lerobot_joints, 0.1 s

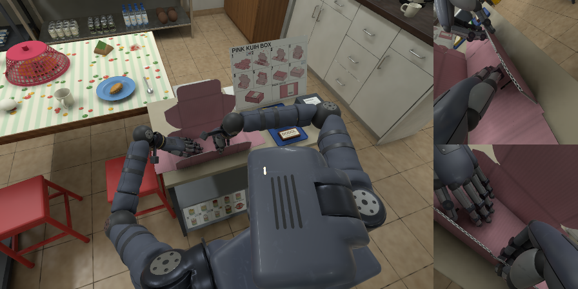R joints 89 29 -93 107 65 -80 76, 504 -47 829, -23 -2 -97, 97 8 -23, 0, tips 16 33 123, 20 46 124, 4 45 124, -12 47 122, -28 49 109. L joints 47 26 -36 81 78 -88 -58, 555 120 768, 2 -2 -100, 3 100 -2, 30, tips 56 -104 74, 27 -143 97, 4 -154 102, -18 -145 98, -40 -123 85. Torso joints 568. Base. Camera 2 169 1596, 56 -22 -80, -34 -94 3
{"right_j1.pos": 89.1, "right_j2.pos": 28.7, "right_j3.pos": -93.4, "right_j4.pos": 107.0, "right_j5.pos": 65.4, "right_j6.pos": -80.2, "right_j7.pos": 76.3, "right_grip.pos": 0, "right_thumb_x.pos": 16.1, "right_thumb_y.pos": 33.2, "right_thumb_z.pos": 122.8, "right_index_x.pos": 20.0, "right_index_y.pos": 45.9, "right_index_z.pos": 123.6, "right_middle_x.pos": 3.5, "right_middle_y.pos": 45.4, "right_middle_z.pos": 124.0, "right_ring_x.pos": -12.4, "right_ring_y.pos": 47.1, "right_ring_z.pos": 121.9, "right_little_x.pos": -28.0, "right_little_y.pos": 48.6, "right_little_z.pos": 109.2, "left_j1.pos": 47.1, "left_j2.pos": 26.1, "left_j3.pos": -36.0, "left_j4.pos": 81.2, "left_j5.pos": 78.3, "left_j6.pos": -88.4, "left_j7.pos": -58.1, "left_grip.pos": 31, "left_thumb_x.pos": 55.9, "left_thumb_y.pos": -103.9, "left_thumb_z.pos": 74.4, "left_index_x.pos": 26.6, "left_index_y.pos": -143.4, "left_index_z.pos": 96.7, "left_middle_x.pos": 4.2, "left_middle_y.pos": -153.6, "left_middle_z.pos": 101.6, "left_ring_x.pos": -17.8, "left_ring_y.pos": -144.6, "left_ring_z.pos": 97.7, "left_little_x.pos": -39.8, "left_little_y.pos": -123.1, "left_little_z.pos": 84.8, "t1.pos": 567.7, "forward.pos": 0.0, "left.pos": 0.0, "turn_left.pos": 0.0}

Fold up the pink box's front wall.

{"right_j1.pos": 88.9, "right_j2.pos": 28.4, "right_j3.pos": -93.6, "right_j4.pos": 106.3, "right_j5.pos": 65.5, "right_j6.pos": -80.3, "right_j7.pos": 75.9, "right_grip.pos": 0, "right_thumb_x.pos": 18.8, "right_thumb_y.pos": 63.5, "right_thumb_z.pos": 109.2, "right_index_x.pos": 19.2, "right_index_y.pos": 30.5, "right_index_z.pos": 115.4, "right_middle_x.pos": 5.3, "right_middle_y.pos": 37.7, "right_middle_z.pos": 119.5, "right_ring_x.pos": -12.4, "right_ring_y.pos": 47.9, "right_ring_z.pos": 121.9, "right_little_x.pos": -27.9, "right_little_y.pos": 48.5, "right_little_z.pos": 109.2, "left_j1.pos": 48.5, "left_j2.pos": 26.1, "left_j3.pos": -37.3, "left_j4.pos": 81.4, "left_j5.pos": 77.2, "left_j6.pos": -90.6, "left_j7.pos": -57.0, "left_grip.pos": 20, "left_thumb_x.pos": 55.8, "left_thumb_y.pos": -104.1, "left_thumb_z.pos": 74.2, "left_index_x.pos": 26.7, "left_index_y.pos": -143.6, "left_index_z.pos": 96.5, "left_middle_x.pos": 10.3, "left_middle_y.pos": -133.1, "left_middle_z.pos": 119.0, "left_ring_x.pos": -17.7, "left_ring_y.pos": -144.4, "left_ring_z.pos": 97.9, "left_little_x.pos": -39.8, "left_little_y.pos": -123.1, "left_little_z.pos": 84.9, "t1.pos": 567.2, "forward.pos": 0.0, "left.pos": 0.0, "turn_left.pos": 0.0}
